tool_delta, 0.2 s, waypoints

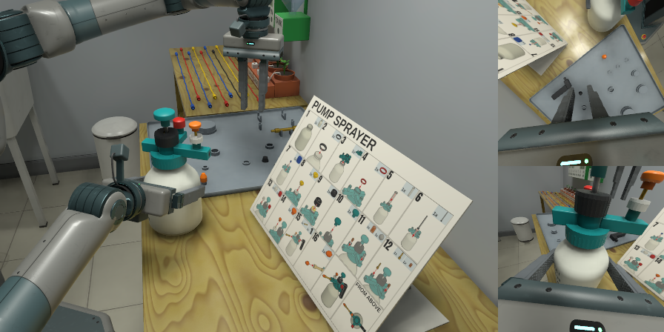R -167 500 755, 28 42 86, 95 0 -31, 117. L 8 387 938, -1 100 0, -96 -1 26, 32. Base. Camera 593, 0 51 86, 100 0 0

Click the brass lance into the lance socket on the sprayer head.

R500500500500500500490 L424482530501499434500 B500500500
